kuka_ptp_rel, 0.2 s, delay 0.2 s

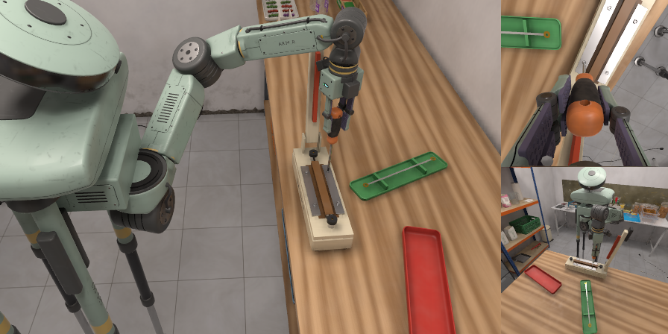R joints -73 118 74 85 -118 -107 44, 678 202 233, 0 0 -100, -90 -44 0, 31. Torso joints 602. Base. Camera 443 -657 889, 2 73 -68, 100 -4 -1

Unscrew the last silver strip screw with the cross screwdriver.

PTP_REL {A1 0.37, A2 -0.60, A3 -0.49, A4 -0.29, A5 0.44, A6 -0.66, A7 -24.67}
GRIP(21.6)
